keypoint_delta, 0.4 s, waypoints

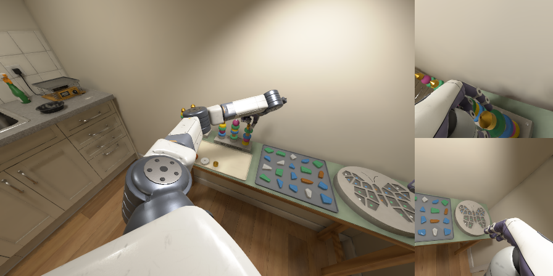R 365 186 138, 0 100 0, 89 0 46, 96, tips 15 -12 123, 21 106 124, 4 106 125, -13 107 122, -28 104 102. L 235 444 637, 1 100 0, 44 -1 -90, 14, tips 3 -26 124, 27 -65 126, 7 -45 69, -10 -42 62, -22 -40 56. Base. Head 63 40. Camera 609, 0 64 77, 100 0 0

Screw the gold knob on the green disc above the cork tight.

R500500500 L500500500494500513506500487t513490497i490510497m500500499l500500500 B500500500 E500500
